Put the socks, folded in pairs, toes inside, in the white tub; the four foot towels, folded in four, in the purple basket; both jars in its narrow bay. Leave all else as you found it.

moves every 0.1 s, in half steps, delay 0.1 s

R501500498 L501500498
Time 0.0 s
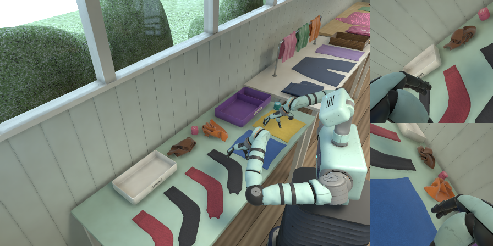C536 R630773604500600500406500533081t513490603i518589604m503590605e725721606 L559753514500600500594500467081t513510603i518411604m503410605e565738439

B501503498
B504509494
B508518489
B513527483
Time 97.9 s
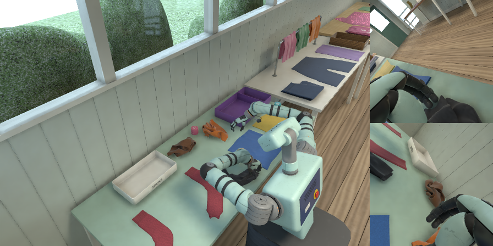C536 R575784611483599498402483489040t513513604i518565605m503566605e670747584 L593812541503600501410503456033t511487604i518441605m504441605e518749486

L506500500
Lt501499501
hold
hold
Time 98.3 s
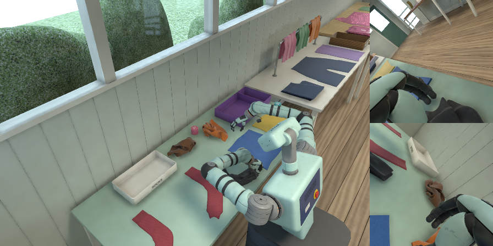C536 R575784611483599498402483489040t513513604i518565605m503566605e670747584 L594812542503600501410503456045t512490605i518433605m504433605e519749487

L499476498500498500500t501500500i500498500m500498500e498476501
L497452497500496500500t500502500i500497500
L494450493500496500500
L492456492502496499500
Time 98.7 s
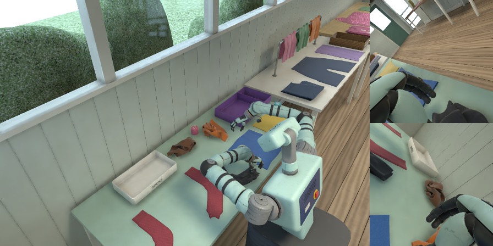C536 R575784611483599498402483489040t513513604i518565605m503566605e670748584 L594805542503600501411503454047t513490605i518431605m504431605e518744486

R497500495500502500500 L486460487502494499500
R494500491499504498500 L477464481500492500500
R490500486501508498500 L464466474500492500500
R487502481501512498500 L455468468500490500500
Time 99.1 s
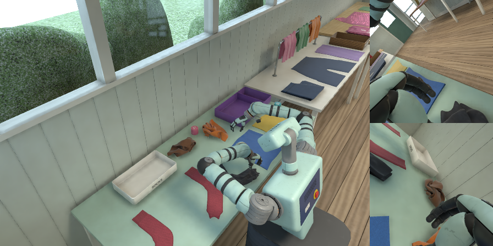C536 R574784610484599499402484491040t513513604i518565605m503566605e669747584 L589796539503600502414504449048t513491605i518430605m504431605e514737483

R483502475501516496500 L444470461499490498500
R480502472501518496500 L436474455499490498500e452474434
R475502469499520496500 L429476450499488498500
R475504467499520496500 L427478449499486498500
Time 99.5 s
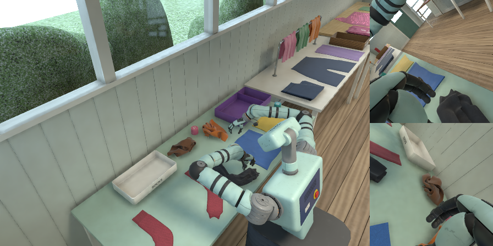C536 R570785606487599501401487503040t513513604i518565605m503566605e669745584 L576789530504600503418505442048t513491605i518430605m504431605e505731471

R472506466501522496500 L427482449500488500500
R472506464501524496500 L427484449500488500500
R472506464499524496500 L431486450499488498500
R472506464499522496500 L435490451499488498500
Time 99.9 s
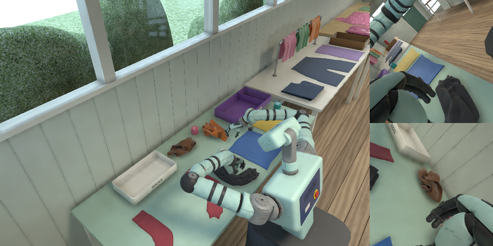C536 R564786598491600503403490521040t513513604i518565605m503566605e665745586 L560785519505600505425507435048t513491605i518430605m504431605e495728451

R474506465499522498500 L439492456500488500500
R474508463499524498500 L441494457500490500500
R471512460499524498500 L444496459500490500500
R470514456498526501500 L444496459500488500500
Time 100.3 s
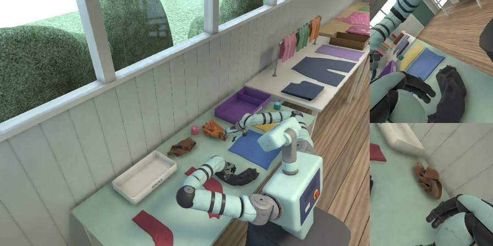C536 R558788591494600504408493538040t513513604i518565605m503566605e657747588 L546783510505600506431508428048t513491605i518430605m504431605e491729432

R469516454498528501500 L444496459499488498500e505494431
R469518452499528498500t500501500 L446496458499490498500
R466522451499528498500i500499500m500499500 L446498458500490500500
R465524447500530500500i500500501m500499500 L446498458500490500500
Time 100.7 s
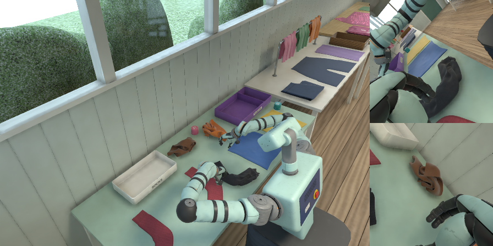C536 R552791582495600504416494555040t513513604i518565605m503566605e645752589 L535782502506600507437509423048t513491605i518430605m504431605e491728415

R464524443500532500500i500499500 L446498458500488500500
R464524441499532498500 L446498458500488500500
R464526441499532498500 L448498460500490500500
R465526445500532500500 L453500463500490500500
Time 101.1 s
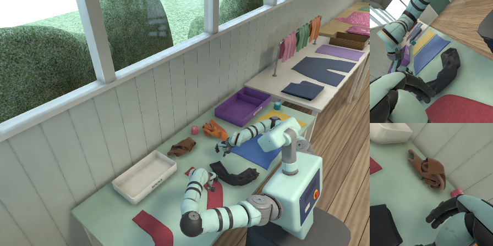C536 R543797570497600504432494573038t513514604i518564605m503565605e627756587 L523782493506599508444510418048t513491605i518430605m504431605e495729401

R479516466501520502500 L471500477
R495504487 L492500492500498500500
hold
hold
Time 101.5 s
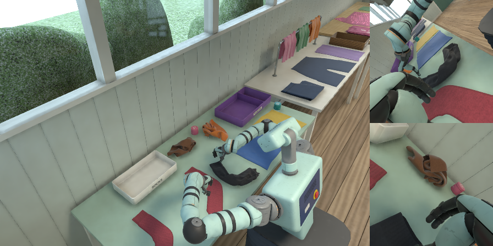C536 R538800562497600505444494582038t513514604i518564605m503565605e615758583 L516782488506599509448511415048t513491605i518430605m504431605e498728394

hold
hold
R502502501
L504500501
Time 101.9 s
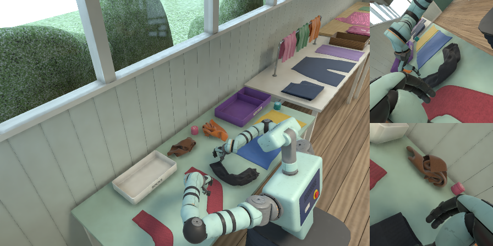C536 R538800562497600505443494582038t513514604i518564605m503565605e615758583 L516782488506599509448510415048t513491605i518430605m504431605e498728394

R502500501
hold
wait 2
R504500501 B500501500
R507500502 B500502500
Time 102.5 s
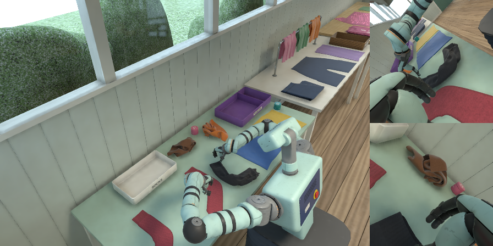C536 R538801563497600505443494582038t513514604i518564605m503565605e615758583 L516782488506599509448510415048t513491605i518430605m504431605e498728394

R507500504 B500504500
R508500506 B500506500
R510500508 B500507500
R513500511 B501508500
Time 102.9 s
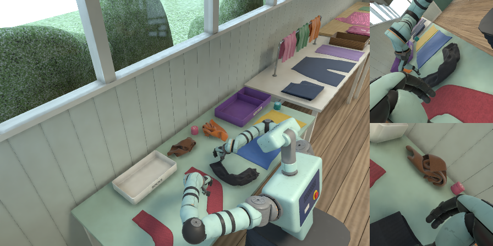C536 R539801563497600505443494582038t513514604i518564605m503565605e616758583 L515782487505599509448510415048t513491605i518430605m504431605e497728393

R516500514 B501510500
R517502516 B500511500
R519500516 B500512500
R521498515 B501513500
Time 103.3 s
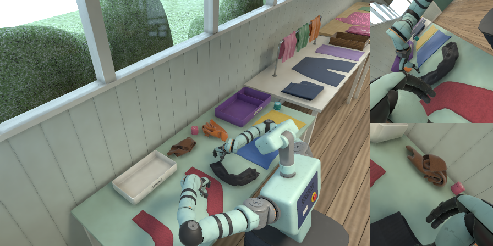C536 R539801563497600505443494582038t513514604i518564605m503565605e617757581 L512782484506599509448510415048t513491605i518430605m504431605e494728390

R520500520 B501514500
R520502522 B500515500
R522500521 B500516500
R524500521 B501516500
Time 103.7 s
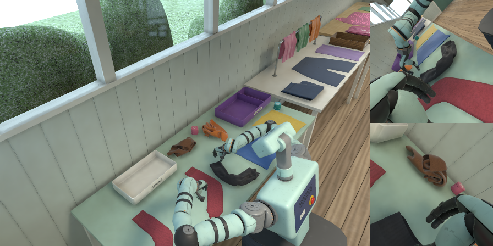C536 R539801563497600505443494582038t513514604i518564605m503565605e619757578 L508782479506599509448510415048t513491605i518430605m504431605e489728385

R524500523 B501516500
R523500523 B500516500
R524500521 B500516500
R523500519 B501515500
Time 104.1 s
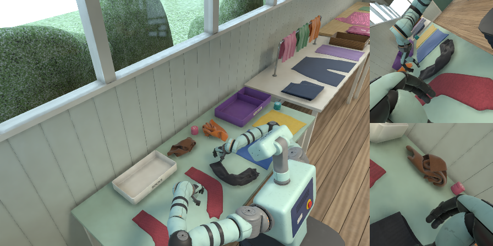C536 R539801563497600505443494582038t513514604i518564605m503565605e621756574 L503782474506599509448510415048t513491605i518430605m504431605e484728380

R522500521 B501515500
R521502524 B500515500
R520500520 B500514500
R521498515 B501513500
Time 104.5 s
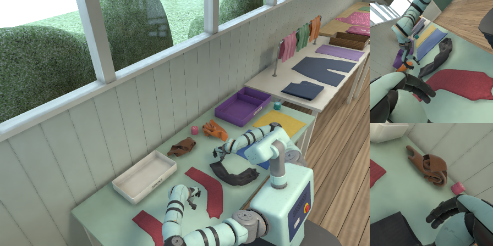C536 R538801563497600505443494582038t513514604i518564605m503565605e623755570 L498782469506599509448510415048t513491605i518430605m504431605e480728375

R519500516 B501511500
R514502515 B500510500
R514500513 B500510500
R513498509 B500508500
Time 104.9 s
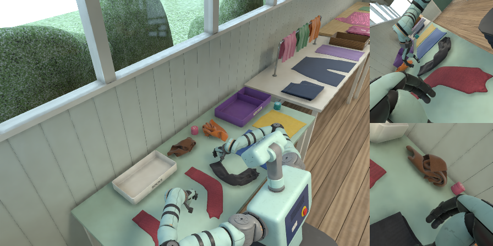C536 R538801563497600505443494582038t513514604i518564605m503565605e624754566 L494782465506599509448510415048t513491605i518430605m504431605e476728371

R510500508 B500506500
R510502508 B500505500
R507500504 B501504500
R502500501
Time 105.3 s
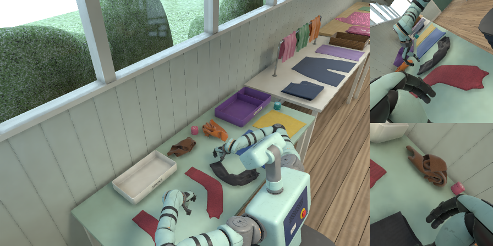C536 R539801563497600505443494582038t513514604i518564605m503565605e625753564 L492782463506599509448510415048t513491605i518430605m504431605e474728369

hold
hold
hold
hold
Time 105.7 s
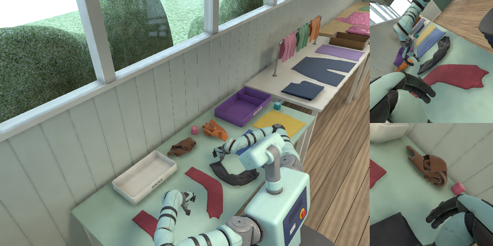C536 R538801563497600505443494582038t513514604i518564605m503565605e625753563 L492782463506599509448510415048t513491605i518430605m504431605e474728369

hold
R499512488500512500500
R496524478500524500500
R496526476500526500500
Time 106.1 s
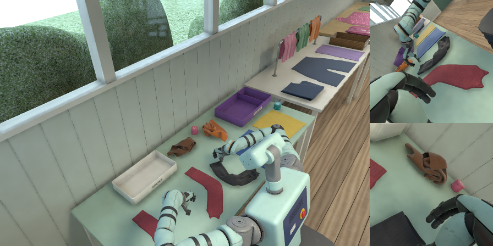C536 R538803561497600505449494586038t513514604i518564605m503565605e623754564 L492782463505599509448510415048t513491605i518430605m504431605e474728369

R496524478500522500500
R498522484500516500500
R499520490500510500500
R500518494
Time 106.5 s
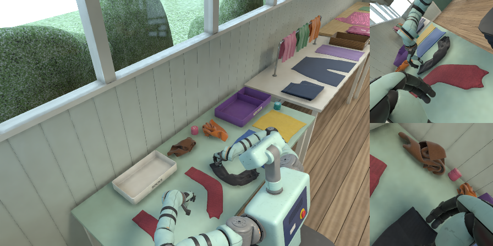C536 R537808557498600505462494592038t513514604i518564605m503565605e616758563 L492782463506599509448510415048t513491605i518430605m504431605e474728369

R501518498499502498500
R502516499
R502514499
R502512499
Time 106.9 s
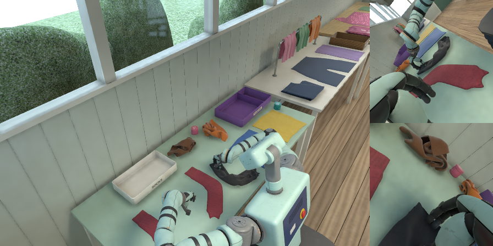C536 R537812557499600505464495593038t513514604i518564605m503565605e614760563 L492782463506599509448510415048t513491605i518430605m504431605e474728369

R501510498
hold
hold
hold
Rt500505500i500496500m500498500
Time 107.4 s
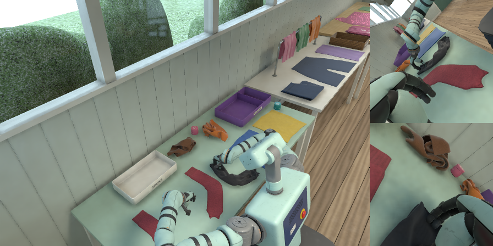C536 R537812557499600505464495593037t512515604i518564605m503565605e614761563 L492782463506599509448510415048t513491605i518430605m504431605e474728369

Rt502521495i500487497m500493498
Rt504534489i499478494m500488497
Rt504533487i499479493m500487496
R501504502501500502500t502515494i500489497m500492498
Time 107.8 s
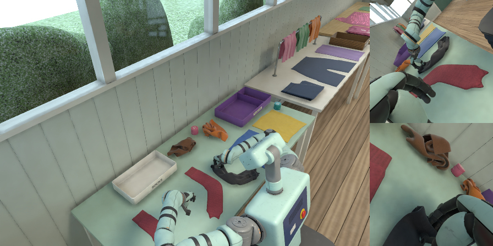C536 R537813557499600505464495593006t514535600i517551602m503556603e614761563 L492782463506599509448510415048t513491605i518430605m504431605e474728369

R502502499t500504499i500494499m500497500
Rt500498502i501498501m500499502
Rt499491504i500502502m500501502
Rt499491503m500502501
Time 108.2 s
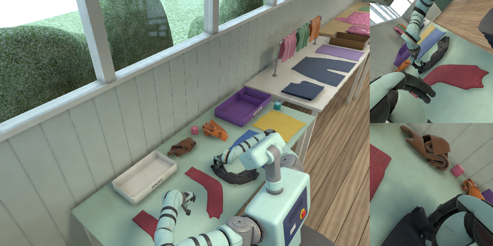C536 R537813557498600505464495593006t514534601i517551604m503553604e614761563 L492782463505599509448510415048t513491605i518430605m504431605e474728369

Rt499490502i500505501m500504501
Rt499489502i500507501m500506501
Rt499489502i500507501
Rt499489502i501507501m500505501
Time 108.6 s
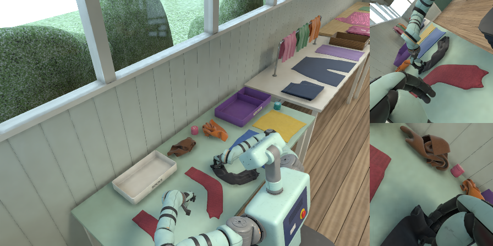C536 R537813557498600505464495593017t513527603i517556605m503557605e614761563 L492782463506599509448510415048t513491605i518430605m504431605e474728369

Rt500489502
Rt500489501i501504500
Rt500489501i500503500
Rt500499501i500498500m500499500
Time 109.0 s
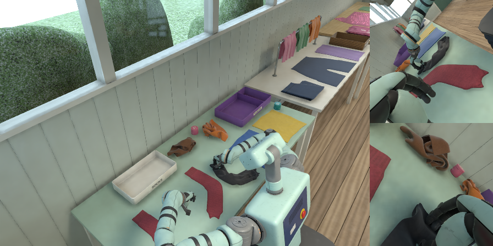C536 R537812557498600505464495593026t513522604i518560605m503561605e614761563 L492782463506599509448510415048t513491605i518430605m504431605e474728369

Rt501510499i499492499m500496499
Rt502523494i499484496m500492498
Rt504532486i499479492m500489496
Rt503527486i500481492m500490496
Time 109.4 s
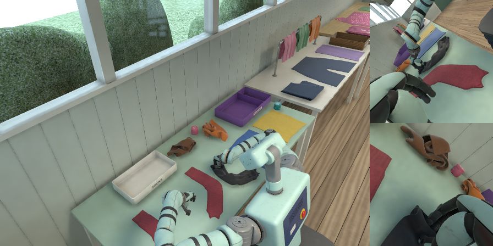C536 R537813557498600505464495593007t514533602i517551603m503555604e614761563 L492782463506599509448510415048t513491605i518430605m504431605e474728369

Rt502516492i500487495m500494498
Rt502519490i499485494m501493498
Rt502518492i498486495
Rt503525486i498480491m501490497
R502504499t503524487i499480492
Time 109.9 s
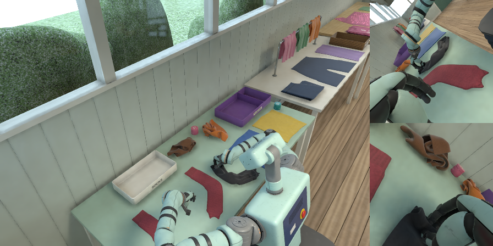C536 R537813557498600505464495593003t514536601i518551604m504553603e614761563 L492782463506599509448510415048t513491605i518430605m504431605e474728369

Rt503528482i498477489m500488495
Rt503528482i497476489
Rt504529481i499475488m500488495
hold
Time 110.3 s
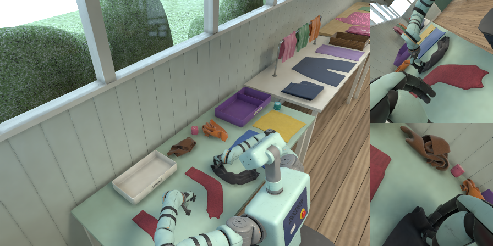C536 R537813557498600505464495593002t514537601i517551604m504551604e614761563 L492782463506599509448510415048t513491605i518430605m504431605e474728369

Rt505530480i500474487m500488495
Rt505531480
Rm501487494
hold
Rt505531479i499473486m501487494
hold
Ri499473486
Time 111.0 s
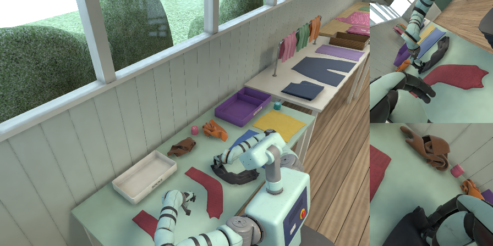C536 R537813557498600505464494593001t514537602i517551605m504551604e614761563 L492782463506599509448510415048t513491605i518430605m504431605e474728369

Rt504532479
Rm501487494
hold
R498502507
R488492518500496500500m500486493
R482484527
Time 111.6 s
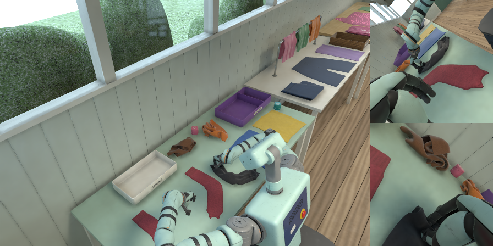C536 R536812557498600505464495593001t514536602i518551605m504550605e614761563 L492782463506599509448510415048t513491605i518430605m504431605e474728369

R479480530500496500500i499472485
R479478530500494500500t505533478
R479480532
R480486534500496500500
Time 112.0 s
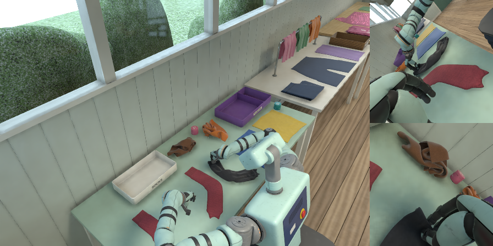C536 R532808564498600505460495591000t514537602i517551605m501548604e613759563 L492782463506599509448510415048t513491605i518430605m504431605e474728369

R478488535500496500500i499471484
R478488535501496502500
R479488537501496502500
R479490539502494499500
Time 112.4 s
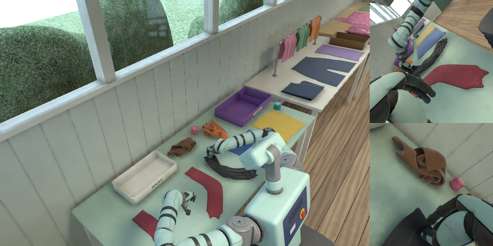C536 R527806571498600504458495590000t515537602i517552606m501549604e611758563 L492782463505599509448510415048t513491605i518430605m504431605e474728369

R477492539
R477494539501496502500
R478494541501494502500
R483496531
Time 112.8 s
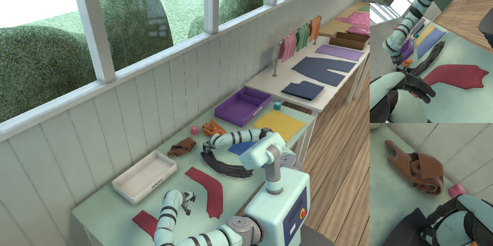C536 R521803581498600504454495589000t515537602i518552606m501548604e608758562 L492782463505599509448510415048t513491605i518430605m504431605e474728369

R493498514
hold
hold
hold
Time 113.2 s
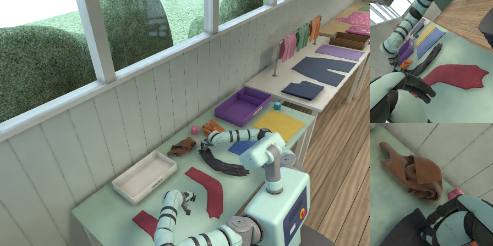C536 R519803585498600505452495588000t515537602i518552606m501548604e606759562 L492782463506599509448510415048t513491605i518430605m504431605e474728369

hold
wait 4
R500500500 B499500500
R497500503 B497500500
R493500506 B495500500
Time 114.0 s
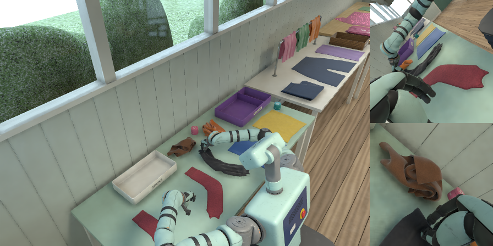C536 R519803585498600505453495588000t515537602i518552606m501548604e606759562 L492782463506599509448510415048t513491605i518430605m504431605e474728369

R489498507 B493500500
R487498512 B490500500
R485500514 B488500500
R483500513 B488500499
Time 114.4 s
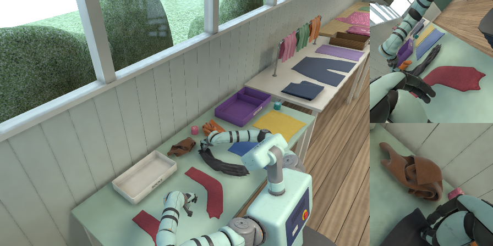C536 R518803586498600504453495588000t515537602i518552606m501548604e606759559 L494782461506599509448510415048t513491605i518430605m504431605e476728367

R481500515 B487500499
R480500518 B485500500
R480498520 B485500500
R480498518 B485500500
